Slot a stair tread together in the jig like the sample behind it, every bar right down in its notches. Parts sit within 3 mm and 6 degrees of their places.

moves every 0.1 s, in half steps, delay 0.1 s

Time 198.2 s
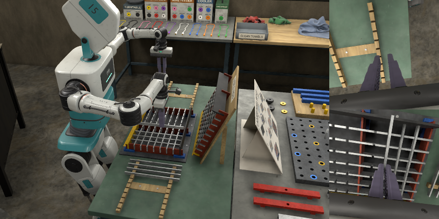C533 R491743597500600500479500402004e464677528 L491729714500600500402500521018e430678755

R503512520
hold
hold
hold
R498502500
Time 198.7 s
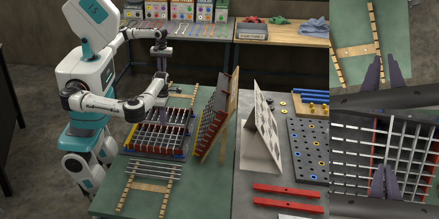C533 R492745601500600500478500402004e465678530 L491729714500600500402500521018e430678755

R498508500
R500520500498500500500
R502528500
R502528500
R502522500
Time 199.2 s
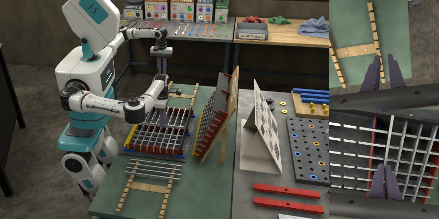C533 R492750601500600499478499402004e465680531 L491729714500600500402500521018e430678755

R500520500
R500520500
R500520500
R500520498
R500512498
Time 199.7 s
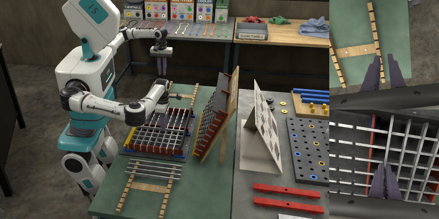C533 R492756601500600499479499402004e465683531 L491729714500600500402500521018e430678755

hold
hold
R500502500500500500513
hold
hold
hold
